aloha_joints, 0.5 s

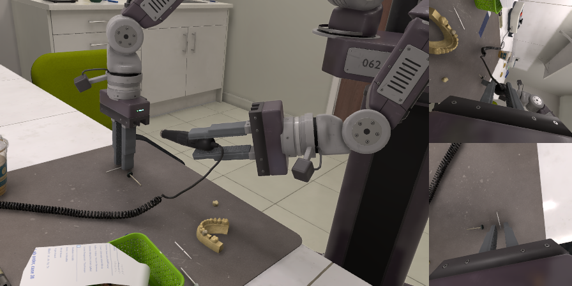R joints 46 75 60 2 42 -27, 411 -542 18, 4 -1 -100, -34 -94 0, 20. L joints -39 83 67 132 54 -66, 458 -342 129, 21 -95 -24, 9 -23 97, 26. Torso joints 700. Camera 966 -87 393, -83 -37 -42, -44 90 7
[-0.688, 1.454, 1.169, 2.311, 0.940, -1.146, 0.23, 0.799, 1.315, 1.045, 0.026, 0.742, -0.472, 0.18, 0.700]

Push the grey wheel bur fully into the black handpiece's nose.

[-0.688, 1.454, 1.169, 2.312, 0.943, -1.146, 0.00, 0.778, 1.248, 1.095, 0.009, 0.761, -0.153, 0.18, 0.700]
